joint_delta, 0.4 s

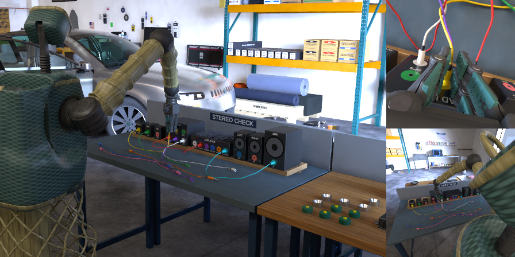R joints 128 8 24 84 -31 -52 41, 846 -93 122, -1 -1 -100, 19 98 -1, 12. Torso joints 669. Camera -1291 -1556 711, 83 51 -22, 53 -85 1

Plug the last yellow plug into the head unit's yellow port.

R488499500476500494490488
